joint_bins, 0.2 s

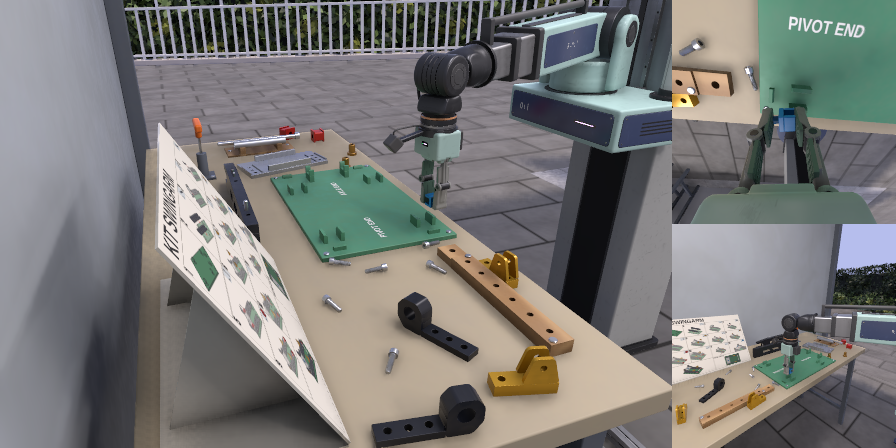R joints -23 87 46 46 0 -87 15, 559 210 873, 0 0 -100, 13 -99 0, 27. Torso joints 642. Base. Camera 1010 989 1237, -28 -86 -43, -95 32 -3

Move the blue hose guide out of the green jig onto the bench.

124 129 135 135 128 127 160 0 128 128 128 128
